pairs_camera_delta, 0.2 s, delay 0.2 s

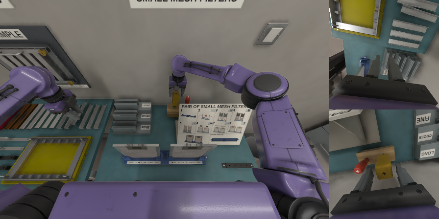R 73 -97 694, 0 58 82, -100 1 0, 64. L -414 23 520, 0 58 82, 0 -82 58, 26. Base. Head 0 55. Camera 1450, 0 -57 -82

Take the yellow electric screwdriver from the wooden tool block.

R: position x=+0 y=+18 z=+26 rotation rx=+0.0 ry=-0.1 rz=+0.0 | base forward=+0 left=+0 turn_left=+0.0 | head pan=-0.1 tilt=+0.0
